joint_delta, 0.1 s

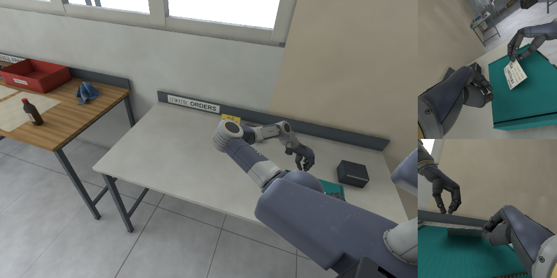R joints -34 0 -35 104 -85 -53 99, 392 132 143, 73 46 -50, 62 -14 77, 0, tips 15 40 124, 20 49 125, 4 53 124, -13 47 122, -27 49 110. L joints 80 103 -104 96 -31 51 114, 442 273 172, 2 -20 -98, -53 83 -18, 3, tips 15 -37 124, 21 -56 126, 4 -56 125, -13 -56 122, -27 -59 109. Torso joints 543. Base. Camera -363 179 923, 57 48 -66, 67 -74 4

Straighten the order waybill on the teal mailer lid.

R500494501496491502510501t502513495i500490495m500496498r500500500l500500500 L500500500500500500500499t500500500i500500500m500500499r500500500l500500500 B500500500
